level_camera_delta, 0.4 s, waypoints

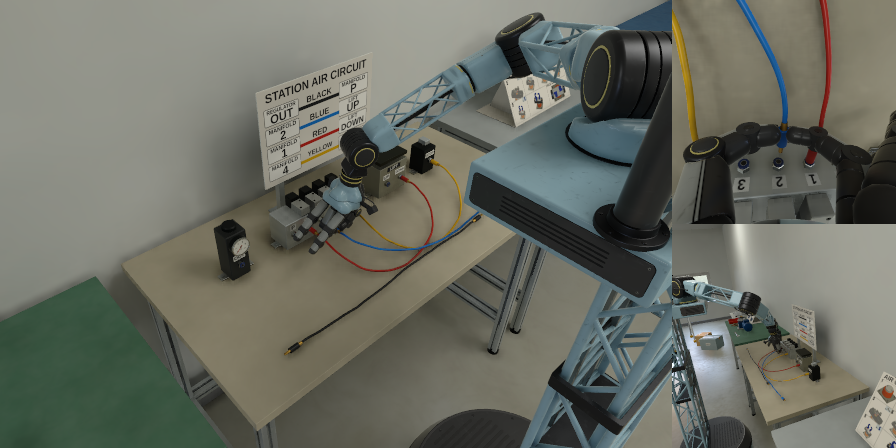R 3 959 1151, -21 98 -1, -68 -15 -72, 5, tips 0 -16 157, 30 127 155, 0 12 159, -30 126 155. Base. Camera 1008, 0 63 78, 100 0 0

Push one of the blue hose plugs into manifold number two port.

R485502516499501499495t500517490i500500500m500474483r500501500
